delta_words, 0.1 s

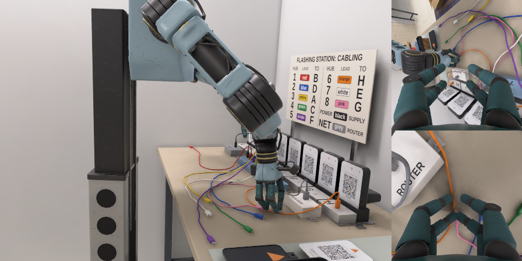R 235 385 911, 14 99 -9, -57 1 -82, 12, tips 19 -14 131, 19 14 131, -19 5 127, -19 -6 127. L 197 193 1109, -1 71 -71, 1 71 71, 39, tips 18 28 131, 19 -28 131, -19 -27 131, -19 27 131. Base. Camera 407, 1 18 98, 100 -3 0

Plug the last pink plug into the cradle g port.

R up 5 tipaway 0 open 1t500499500i500500500m500486492r500513493 L right 0 tipaway 0 open 4t500502500i500498500m500497500r500503500 B500500500
